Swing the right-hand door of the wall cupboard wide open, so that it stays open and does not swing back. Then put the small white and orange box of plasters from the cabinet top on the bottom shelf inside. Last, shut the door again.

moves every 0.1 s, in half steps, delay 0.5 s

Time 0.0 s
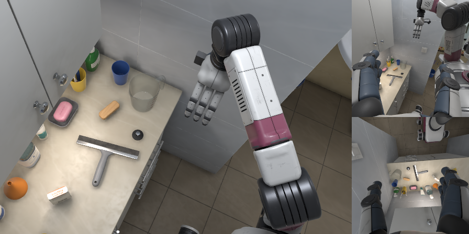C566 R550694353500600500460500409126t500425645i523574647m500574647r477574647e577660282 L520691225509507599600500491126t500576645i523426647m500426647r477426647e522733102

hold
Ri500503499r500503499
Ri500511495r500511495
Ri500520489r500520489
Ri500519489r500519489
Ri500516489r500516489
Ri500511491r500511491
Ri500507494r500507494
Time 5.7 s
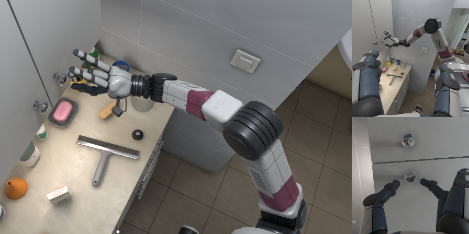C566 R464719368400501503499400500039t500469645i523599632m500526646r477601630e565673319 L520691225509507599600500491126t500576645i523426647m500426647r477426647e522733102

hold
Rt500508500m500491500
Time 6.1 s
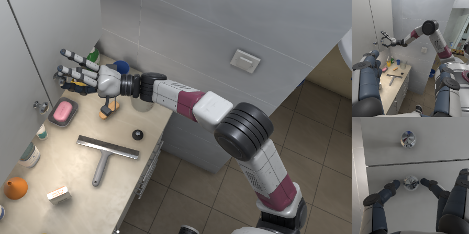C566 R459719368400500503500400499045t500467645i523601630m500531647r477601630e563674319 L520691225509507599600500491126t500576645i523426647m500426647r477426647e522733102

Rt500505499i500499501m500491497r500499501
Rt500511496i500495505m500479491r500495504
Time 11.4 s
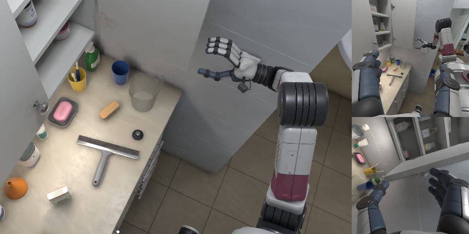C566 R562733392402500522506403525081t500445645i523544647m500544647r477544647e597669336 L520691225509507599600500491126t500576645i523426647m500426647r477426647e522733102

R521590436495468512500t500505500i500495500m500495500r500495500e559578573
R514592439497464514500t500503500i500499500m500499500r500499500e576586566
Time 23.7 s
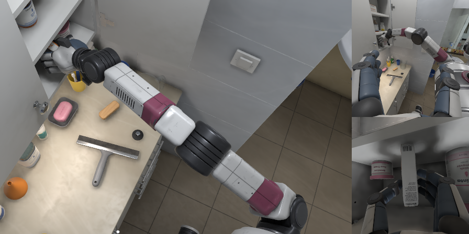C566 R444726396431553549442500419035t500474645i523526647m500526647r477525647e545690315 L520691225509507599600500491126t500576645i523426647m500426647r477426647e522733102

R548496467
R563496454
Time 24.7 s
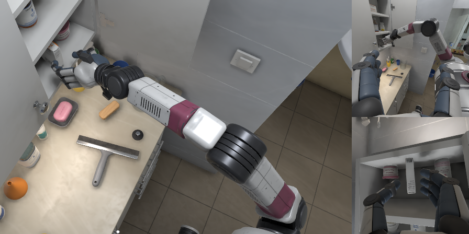C566 R461725384431552549442500419043t500469645i523530647m500530647r477530647e560672307 L520691225509507599600500491126t500576645i523426647m500426647r477426647e522733102

R547516493501510512500t500487500i500513500m500513500r500513500
R574526486502514520500
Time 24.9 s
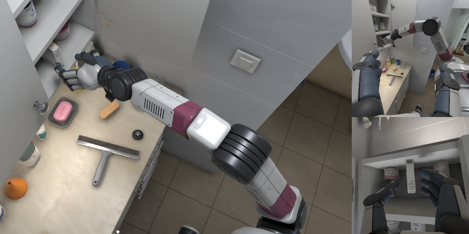C566 R461726384431553549442500419043t500469645i523530647m500530647r477530647e560672306 L520691225509507599600500491126t500576645i523426647m500426647r477426647e522733102

R588532481501518526500r500509500
R590538483501518530500t500495500e609486596
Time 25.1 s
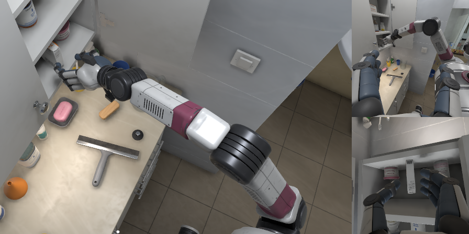C566 R461726384431553549442500419043t500469645i523530647m500530647r477530647e560672306 L520691225509507599600500491126t500576645i523426647m500426647r477426647e522733102

R588540487500514534500e599508609
R585540493498512536500e589528608
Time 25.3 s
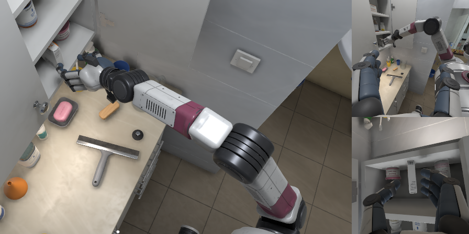C566 R466727383431550552439497421051t500465645i523534647m500534647r477534647e565669308 L519691225509507599600500491126t500576645i523426647m500426647r477426647e522733102

R585540497498508538500
R586540503498506538500
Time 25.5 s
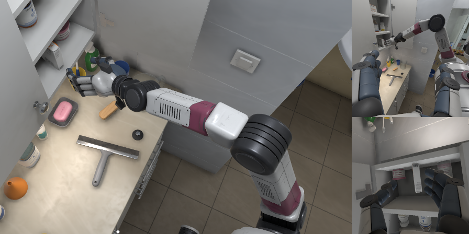C566 R477731381429541558433490426067t500457645i523542647m500542647r477542647e575665314 L520691225509507599600500491126t500576645i523426647m500426647r477426647e522733102

R586540507496502538500
R587540511494498538500e587580592
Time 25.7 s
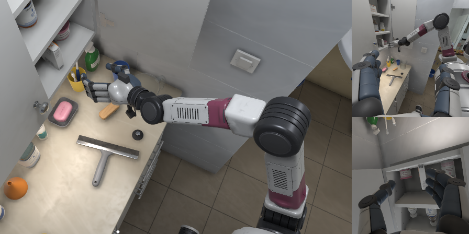C566 R487735380428532561432481429068t500456645i523542647m500542647r477543647e586666326 L520691225509507599600500491126t500576645i523426647m500426647r477426647e522733102

R589538513492496537500e600590583
R589534515490494535500e595576556
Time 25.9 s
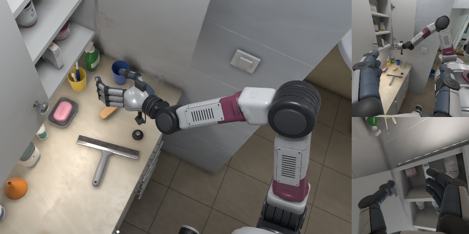C566 R493738380426525563433473431069t500456645i523542647m500542647r477543647e595670337 L520691225509507599600500491126t500576645i523426647m500426647r477426647e522733102

R589530515490490535500e570542523
R589526515489488533500e533498493
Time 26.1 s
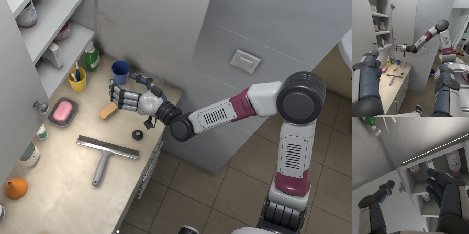C566 R505743380423513563438461432069t500456645i523542647m500542647r477543647e603677347 L520691225509507599600500491126t500576645i523426647m500426647r477426647e522733102

R591520516483486530500e504472478
R591512518479486528500e491462473
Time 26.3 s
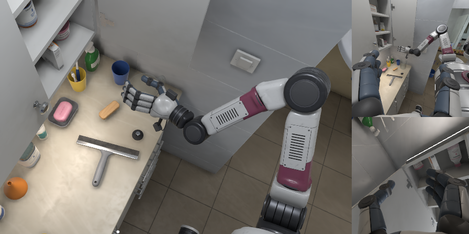C566 R512746382422507562443453433069t500456645i523542647m500542647r477543647e613686356 L520691225509507599600500491126t500576645i523426647m500426647r477426647e522733102

R593504518477486526500e487464472
R588492521476486522500e483460468
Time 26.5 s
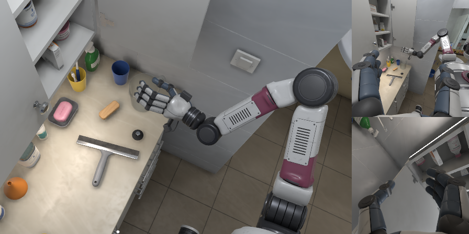C566 R521749383419499559452443433069t500456645i523542646m500542647r477543647e621691359 L520691225509507599600500491126t500576645i523426647m500426647r477426647e522733102

R582478525472486519500e480456464
R571464530470486515500e474452457
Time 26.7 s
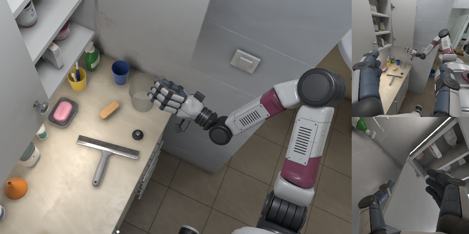C566 R533751385416492554465432435069t500456645i523542646m500542647r477543647e623688357 L520691225509507599600500491126t500576645i523426647m500426647r477426647e522733102

R561454537468488513500e467454454
R546444543467490511500e455456453
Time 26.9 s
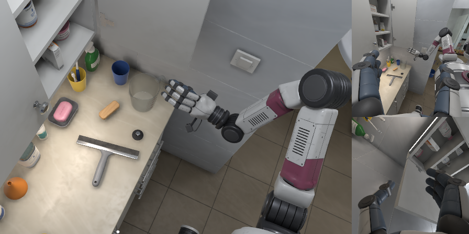C566 R543751387414489550475424440069t500456645i523542646m500542647r477543647e622685354 L520691225509507599600500491126t500576645i523426647m500426647r477426647e522733102

R533438548467490511500e446462456
R521430548467490511500e440468458
